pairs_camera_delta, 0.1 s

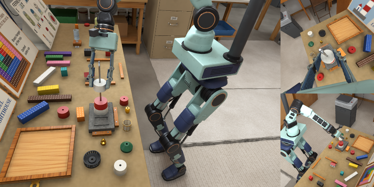R -151 -42 771, -12 99 10, -99 -12 -1, 48. Camera 644, 9 -77 -64

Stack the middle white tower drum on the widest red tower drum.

position x=-4 y=+32 z=+27 rotation rx=+0.2 ry=+0.0 rz=+0.3 grip=-10
